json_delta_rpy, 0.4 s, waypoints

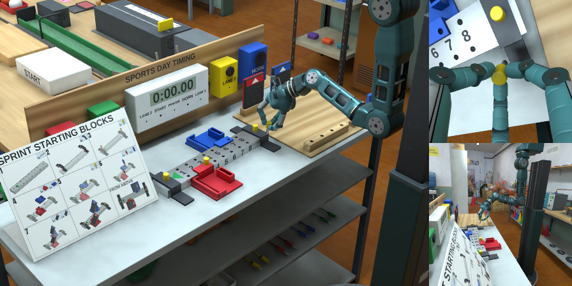R 440 73 106, 35 9 -93, -71 -62 -33, 14, tips 0 -16 150, 13 7 150, -13 7 150. Base. Camera -809 1355 1132, 65 -54 -53, -64 -77 0

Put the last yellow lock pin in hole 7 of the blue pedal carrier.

{"arm": {"position": {"x": 78.7, "y": 86.2, "z": -3.5}, "rotation": {"roll": 1.5, "pitch": 9.9, "yaw": 7.0}, "grip": 0.00, "thumb": {"thumb_x": 0.0, "thumb_y": 9.9, "thumb_z": -4.9}, "index": {"index_x": -12.6, "index_y": -7.8, "index_z": -7.8}, "middle": {"middle_x": 13.5, "middle_y": -7.7, "middle_z": -7.8}}}
